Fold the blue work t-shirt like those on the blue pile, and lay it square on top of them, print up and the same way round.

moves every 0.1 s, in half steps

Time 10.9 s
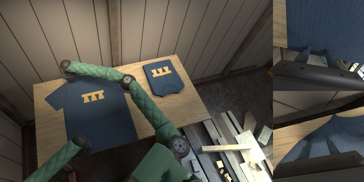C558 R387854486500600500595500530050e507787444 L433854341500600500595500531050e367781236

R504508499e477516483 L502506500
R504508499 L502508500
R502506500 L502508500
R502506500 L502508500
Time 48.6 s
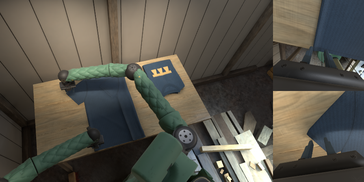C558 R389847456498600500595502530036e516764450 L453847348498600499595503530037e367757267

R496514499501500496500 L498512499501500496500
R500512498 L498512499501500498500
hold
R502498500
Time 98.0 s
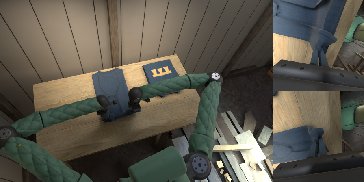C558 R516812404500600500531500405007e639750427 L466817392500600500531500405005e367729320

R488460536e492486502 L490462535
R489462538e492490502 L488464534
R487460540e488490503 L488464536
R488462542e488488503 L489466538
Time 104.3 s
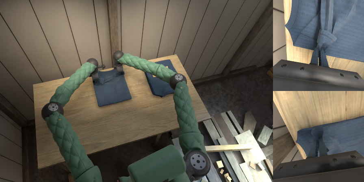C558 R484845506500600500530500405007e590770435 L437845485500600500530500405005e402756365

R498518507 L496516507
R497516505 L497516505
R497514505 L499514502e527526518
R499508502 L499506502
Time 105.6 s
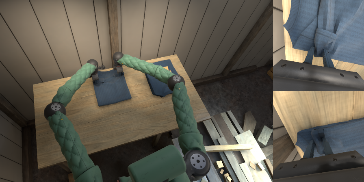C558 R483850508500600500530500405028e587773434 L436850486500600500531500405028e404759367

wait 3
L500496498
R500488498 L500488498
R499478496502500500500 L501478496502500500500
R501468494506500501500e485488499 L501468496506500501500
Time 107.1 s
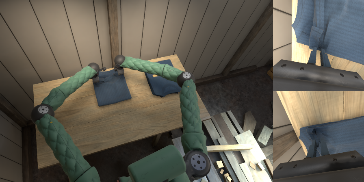C558 R485839501495598518530519406014e601764435 L438839480495598518530518406014e393748357

R505504462512500505500 L519502467513500503500
R505512462514500505500 L517512467514500505500
R502518465513500503500 L518516471514500505500
R501522471513500503500 L515522478513500503500
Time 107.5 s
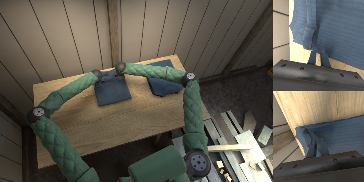C558 R486842492491595529529530409014e608764435 L443842473491595529529530409014e389746353

R499524478511500503500 L510524483511500503500
R497524486511500503500 L508524492511500503500e509518512
R496520493511500503500 L506520499511500503500
R498516500509500504500 L504516501509500504500
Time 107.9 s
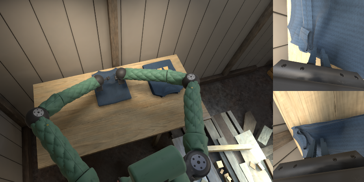C558 R485848490489593536528538412014e610767434 L444847472489593536528538412014e388747352

R497510505507500502500 L501512504507500502500
R498508509507500502500 L498510507506500501500
R496506509 L495506512504500501500
R495504514 L494502516
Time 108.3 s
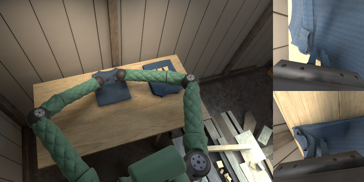C558 R485850492487591540527542413014e610768434 L444850474488591540528542414014e388749353

R494500516 L494498518
R496498516502500500500 L494496518
R496496516 L493496520
R496496516 L493496520e522514521
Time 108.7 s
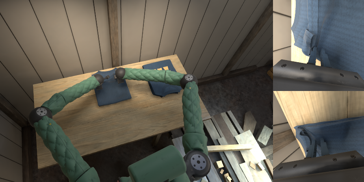C558 R483851496487591541527542414014e607769434 L442850479487591540528542414014e390750355

R496496517 L494498518
R494498518 L495496520
R494498516 L495498520
R494496516 L493498520
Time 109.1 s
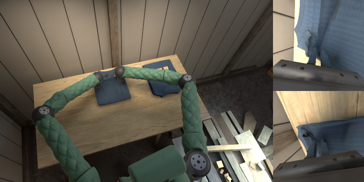C558 R482851501487591540527542414014e605769435 L441851484487591540528542414014e392751357

R494496516 L492498518
R494496516 L492496518
R496496516 L494496518
R496496517 L495496520
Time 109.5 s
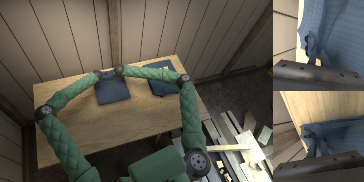C558 R481851505487591540527542414014e602770435 L439851489487591540528542414014e394753359

R496498516 L495498520
R494498516 L493498520
R494496518 L492498518
R494496516 L494496518e526520521
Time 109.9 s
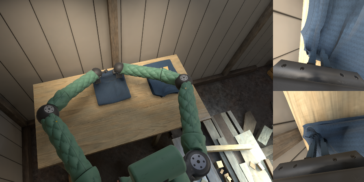C558 R479851509487591540527542414014e599771435 L437851494488591540528542414014e396755361

R496496516 L495496520
R496498516 L495496520
R496498517 L492498518
R494498516 L492496518
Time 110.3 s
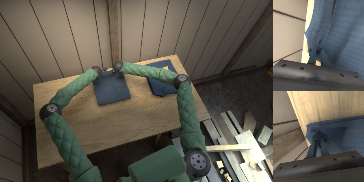C558 R478851513487591540527542414014e597771435 L436851498487591540528542414014e399756364

R494496516 L493496520
R494496516 L495496520
R496498516 L494498518
R496498516 L494498518
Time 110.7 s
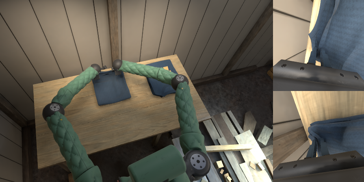C558 R477851517487591540527542414014e593772435 L434851503487591540528542414014e402758366

R496496516 L494496518
R495488514e461508499 L494486516e530518523
R494478510 L497476511
R499464502496500499500 L499464504498500500500
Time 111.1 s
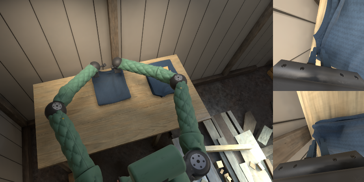C558 R475849520488591540527542413014e590771435 L433848507487591540528542414014e405758368

R502458493493500498500 L502460493493500498500
R504452484491500498500 L506454482491500496500
R508452475487500497500 L506452474489500497500
R512456464486500495500 L510454465487500497500
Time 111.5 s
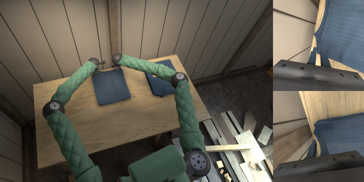C558 R477839517489594532528534410014e591766435 L434839503490594533529535411014e404754366

R511464460488500495500 L513464462487500497500e507496502
R508476473 L508478473491500498500e513504509
Le518514514
R501498498498500500500
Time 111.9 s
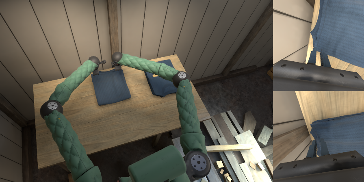C558 R478836512491595529529530409014e594764435 L436835499491596528529530409014e402750365

hold
L501498496
hold
hold
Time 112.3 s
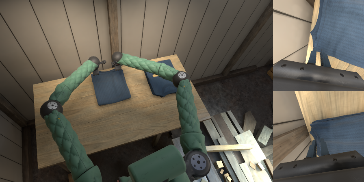C558 R478836512491596528529529409014e594764435 L436836499491596528529529409014e402750365

L499494496
R500494498 L499494496
hold
hold
hold
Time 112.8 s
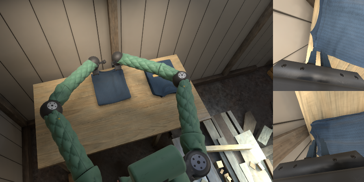C558 R478835512491596528529529409014e594764435 L435835499491596528529529409014e402750365

R505496486500500500504 L503494489500500498504
R509494477500500500507 L507492478500500498507
R509490471 L509492469
R512490464498500499504 L512492464498500500507
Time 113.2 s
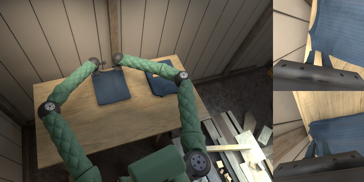C558 R479835510491596528529529409021e597763435 L436835496492596528529529409021e399749363

R514492457 L512492458e495504497
R517494453498500499503 L515494453498500499504e492496492
R520494446 L518492446e487498489
R521492441498500500504 L518494440498500500503e482504484
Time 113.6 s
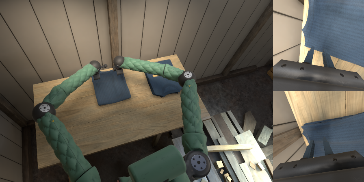C558 R483834500492596526529528408028e604761435 L439834487492596527529528409029e394744358

R524494437 L519496434e482500484
R525498434498500499503 L521496433498500499504e482502484
R528502431 L522498431e482504484
R528502429496500499504 L521502427498500499503e481502482
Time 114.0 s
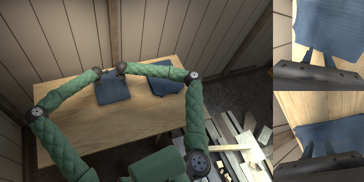C558 R489834485492596526529527408035e613760434 L444834470492596525530527408036e387741351

R528502429 L524502428498500499500e484502483
R528504431498500499503 L522504429496500499503e484504483
R528508431498498499500 L522508429496500499500e486506487
R527508436 L519510434
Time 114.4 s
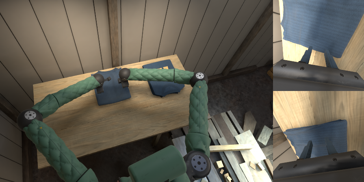C558 R495835470492597524530525408042e622760432 L449835455493597524530525408042e382739345

R525510440496500499500 L518512440498500499500
R522512445e508506498 L517512444
R519514452498500499500e506508499 L515512451498500499500
R518514454498500499500 L514514455496500499500
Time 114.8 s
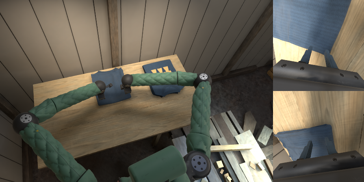C558 R500838458493597522530523407042e627761431 L453838443493597523530523408042e379739341

R515516461 L511514462e499512502
R511514470 L511514469e501512506
R508514475498500499500 L508514473e501514506
R507514480 L507516478498500499500e501516506
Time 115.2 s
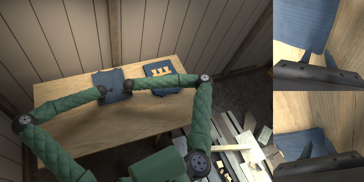C558 R503842452493598521530522407042e630762431 L455842437493598521530522407042e377740339

R504510484498500500500 L504512484
R503510489 L503510489
R502504493 L502504493
hold
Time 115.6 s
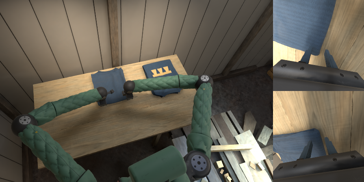C558 R504845449493598520530521407042e631764430 L456845434494598520530521407042e377741339

hold
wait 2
R500498498 L500498500
R500498500
R500498500
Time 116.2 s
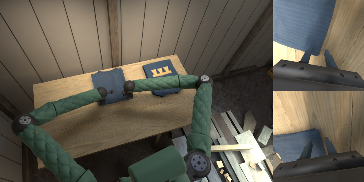C558 R504845449493598520530521407042e630764430 L456845434494598520530521407042e377742339

R500498498
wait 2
R500500498 L500500498
R500504500 L500504500
R499506502 L500508500
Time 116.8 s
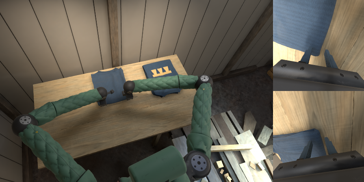C558 R503846450493598520530521407042e630764431 L456846434494598520530521407042e377742340

R499508502 L498508500
R498508500 L498508500
R498508500 L499508502
R499508502 L499508502500502500500
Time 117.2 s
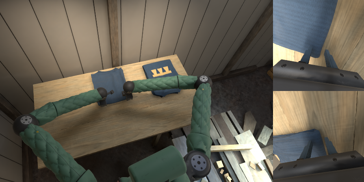C558 R503848450494598520530521407042e629766431 L455848435494598520530521407042e377744340

R500508502 L498508500
R499506502 L500508500
R499506502 L500508500
R500508500 L500508498
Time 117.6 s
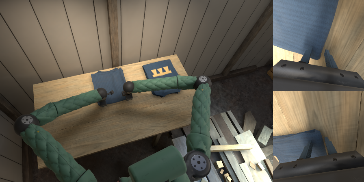C558 R503851451493598520530521407042e629767431 L455851436494598520529521407042e378745341

R500508498 L500508498
R500508498 L500508498
R501508498 L501508498
R501508498 L501508498
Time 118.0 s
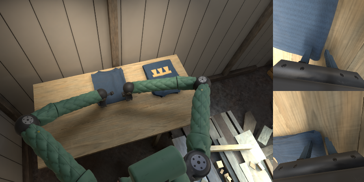C558 R503853451493598520530521407042e629768431 L455853436494598520530521407042e378747341

R501508498 L500508498500500502500
R500510498 L500508498e512508516
R500510498 L501508498
R500508498 L500508498
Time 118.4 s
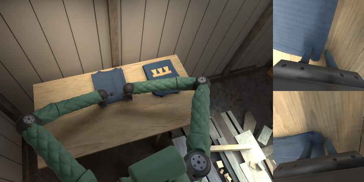C558 R502855451493598520530521407042e628769431 L455855436493598520529521407042e378747342

R500498498 L500496498
hold
hold
hold
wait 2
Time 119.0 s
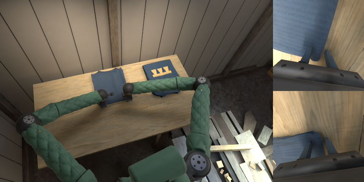C558 R502855451494598520530521407042e628770431 L455855436493598520529521407042e378747342

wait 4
L500500498
R500498500
R500500500 L500500500
L500502500
hold
R500502500500500500497 L500502498500500500497
hold
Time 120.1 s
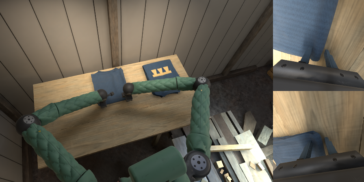C558 R502855451494598520530521407042e628770431 L455855436494598520529521407039e378747342

R501502498500500500494
L501502498
R501500498502500500497 L501502498500500500495
hold
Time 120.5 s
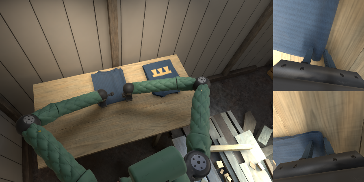C558 R503855451494598520530521407033e628770431 L455855436494598520529521407034e378747342

R501500496500500500500 L501500498500500500497
hold
R501502498500500500497 L501502498500500500497
hold
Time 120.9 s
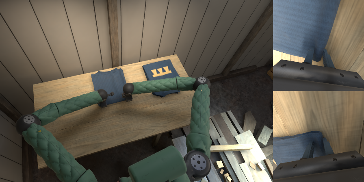C558 R503855451494598520530521407031e628770431 L455855436494598520529521407029e379747342

R501500496500500500497 L501500496500498500497
L501502496
R501502496498500499497 L501502496500500500497
L501502496
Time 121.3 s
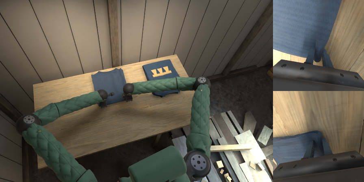C558 R503855451493598521530522407026e628770431 L455855436493598520530521407024e378747342

R501500496500500500496 L501504496498500499497
R501502496500500500500 L501502496
R501502498500500500497 L501502494498500500497
hold
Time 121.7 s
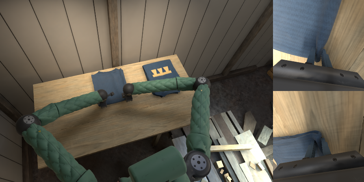C558 R503855451493598521530522407020e628770431 L455855435493598520530521407020e378747342

R501502496498500499496 L501504496500500500497
hold
R501502498500500500496 L501504496498500499495
R501502498500500500500
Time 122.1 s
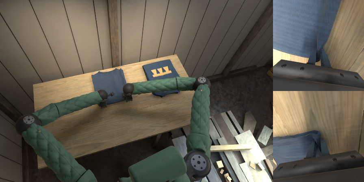C558 R503855451494598520530521407015e628770431 L455855435493598520530521407015e378747342

R501502498498500500492 L501504494498500500493
R501502496498500500492 L501504494498500500493
R503506495500500498500 L501506496498500500495
L501504496500500498495
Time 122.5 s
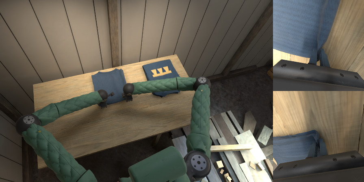C558 R503855450493598520530521407009e628770431 L455855435493598520530521407010e378747342

R503504497 L499504496500500498495
R503502495
L501504496
hold
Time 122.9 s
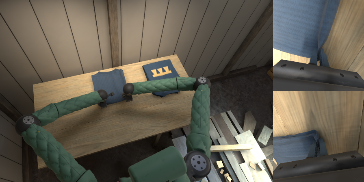C558 R503855450494598520530521407009e628770431 L455855435494598520530521407009e378747342

L501504496
hold
R501502498 L501502496
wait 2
R503502495
hold
R501502498
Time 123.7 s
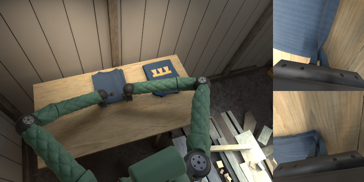C558 R503854450494598520530521407008e629769431 L456854435494598520530521407008e378747342

hold
hold
hold
hold
hold
hold
L499502496
hold
hold
L501504496
hold
hold
hold
L501502496
hold
hold
hold
hold
hold
L499504496
hold
hold
L501502496
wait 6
L499504496
hold
hold
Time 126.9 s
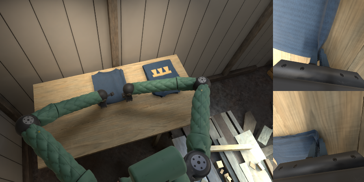C558 R503854450494598520530521407008e628769431 L455854435494598520530521407008e378747342

L501502496
hold
hold
hold
hold
hold
hold
L501504496
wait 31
R501494498 L499496496
R501486498 L499488496
R501482498498500500500 L501482496
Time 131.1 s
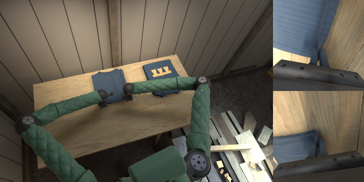C558 R503853450494598520530521407008e629769431 L455853435494598520530521407008e378747341

R501476498 L501478498498500500500
R501472498 L500474498
R500470498498500499500 L500470498498500499500
R500470498 L500470498
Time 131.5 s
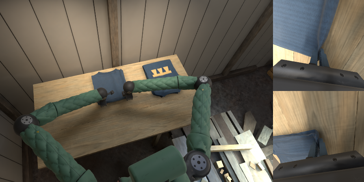C558 R503848450494598518530519407008e629767431 L455849435494598519530520407008e377745340

R500468498 L500470498498500499500
R501466496 L501468496e508488506
R501466496498500499500 L501464496498500500500
R501464496 L501462496498500500500
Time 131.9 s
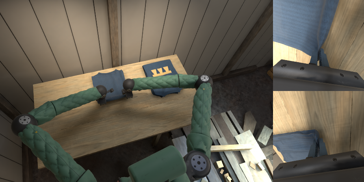C558 R503842450495598517530518406008e630764431 L455842435495598518530518406008e377740339

R501462496 L501462496
R501460496498500500500 L501460496498500499500
R501458494e492484502 L503460495e503502503
R502458493498500499500 L502458493498500500500e505488503
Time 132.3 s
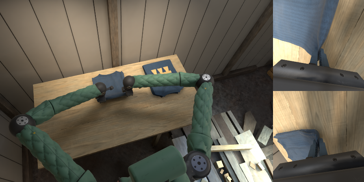C558 R503833449494599516530517406008e631760430 L456834434495599516530517406008e376738337

R502458493 L502458491498500500500e507480502
R502454493 L502454493498500499500
R504456491498500499500 L502456491496500499500
R502452491 L502454491
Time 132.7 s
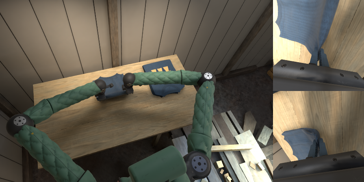C558 R504825448495599515530515406008e631755430 L456825433495599514530515406008e376732336

R502452489498500499500 L503452489498500499500
R503452489 L503452487498500499500
R505454488498500499500 L503454487e504484499
R503452489 L503452489498500500500e506482501
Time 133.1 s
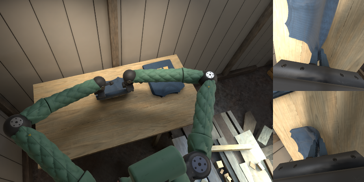C558 R504815446496599513531513406008e632751429 L457815431496599513530513406008e376728333

R505452486498500500500 L503450489496500499500e507486502
R504452484496500499500 L503452487
R504450484 L504450484
R504450484498500499500 L504450484498500499500
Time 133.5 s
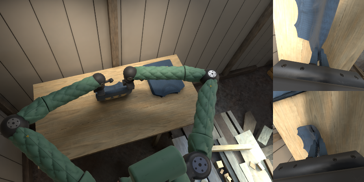C558 R505804444497599511531511405008e633746429 L457805428496599511530512405008e376723330

R504452484e496480499 L504452483496500499500
R504454484498500499500 L504454483
R506452482 L506452482498500500500e506484499
R505454480498500499500 L506452482498500499500e506486499
